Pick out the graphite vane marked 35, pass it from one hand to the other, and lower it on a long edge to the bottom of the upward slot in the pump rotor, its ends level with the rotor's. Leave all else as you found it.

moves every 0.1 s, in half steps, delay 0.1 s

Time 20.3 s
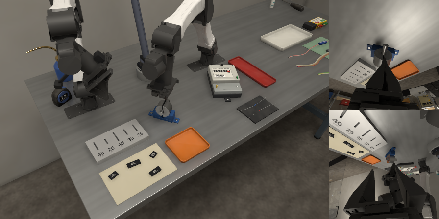C545 R456639406559580508476508597056 L505661428495599487595501469000

L498504507
hold
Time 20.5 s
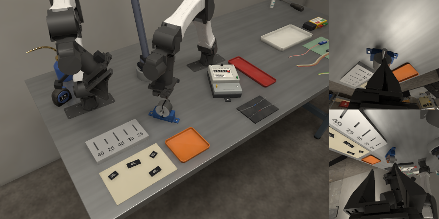C545 R456639406559580508476508597056 L505663430496599488595501469000

hold
hold
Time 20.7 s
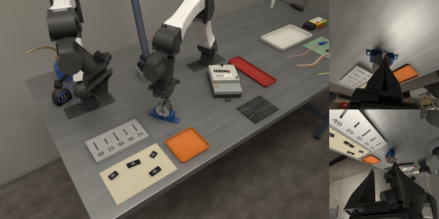C545 R456639406559580508476508597056 L505663431496599489595501469000

hold
L496488498496498501500
L496490495497498500500
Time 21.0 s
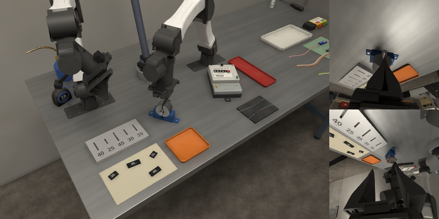C545 R456639406559580508476508597056 L505664430496599488595501469000

L495490494
L494492492
L493492491499500498500
L493494488
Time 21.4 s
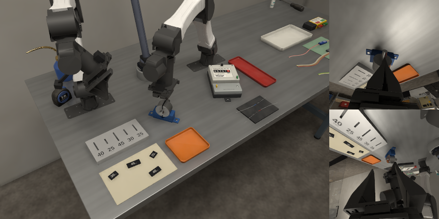C545 R456639406559580508476508597056 L505663430495599488595501469000

L494498489
L494504492503500498500
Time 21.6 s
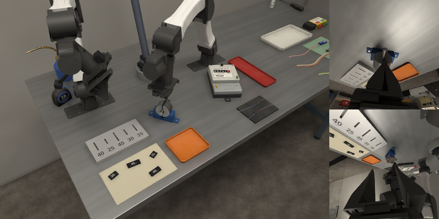C545 R456639406559580508476508597056 L505662429495599487595501469000

L495510494
L495510494
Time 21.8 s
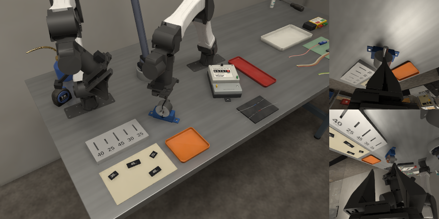C545 R456639406559580508476508597056 L504662429495599487595501469000

L495510494505498496500
hold
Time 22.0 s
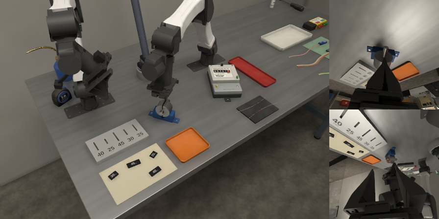C545 R456639406559580508476508597056 L504662429495599488595501469000

hold
L498482501497500500500
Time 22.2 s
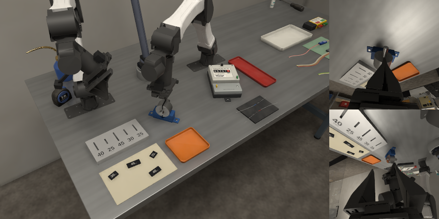C545 R456639406559580508476508597056 L504662429496599488595501469000

L499458508492500503500
L500438513483502511500
L501420517475504520530
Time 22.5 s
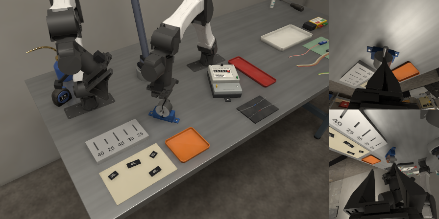C545 R456639406559580508476508597056 L504662428496599489595501469000

L505404519467504526500
L509400518461504528500
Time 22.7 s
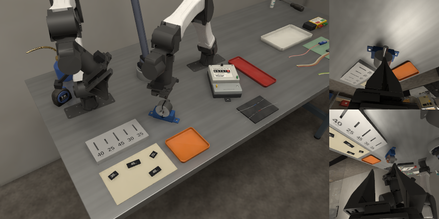C545 R456639406559580508476508597056 L505660429494599487595501469011

L507416512463504527500
L507436509469504522500
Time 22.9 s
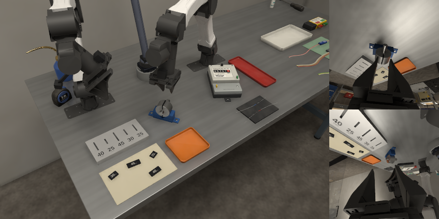C545 R456639406559580508476508597056 L506652431489597480595504469030

L505458506
L507474502486504511500
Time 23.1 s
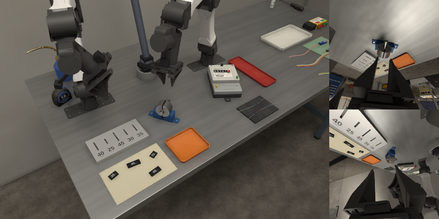C545 R456639406559580508476508597056 L507647433484595472595507468030

hold
L506490498
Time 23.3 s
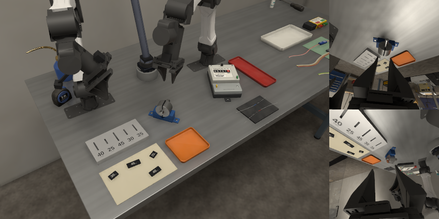C545 R456639406559580508476508597056 L507645433482593469594508468030

hold
hold
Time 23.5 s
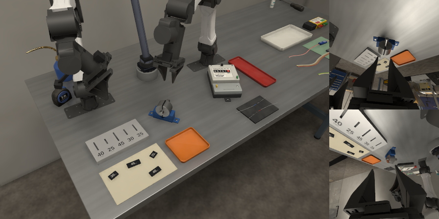C545 R456639406559580508476508597056 L507645433481593468594508467030

hold
hold
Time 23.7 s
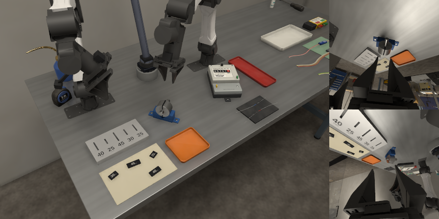C545 R456638406559580508476508597056 L507645433481593468594508467030

hold
hold
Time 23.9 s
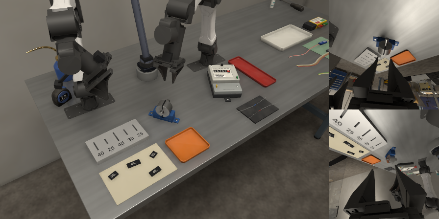C545 R456638406559580508476508597056 L507645433481593468594508467030

hold
hold
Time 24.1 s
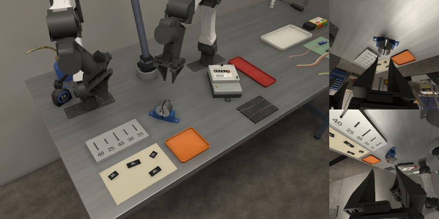C545 R456638406559580508476508597056 L507645433481593468594508467030

hold
hold
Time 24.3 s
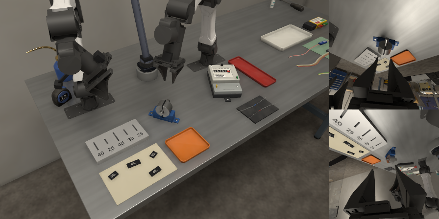C545 R456638406559580508476508597056 L507645433481593468594508467030

done
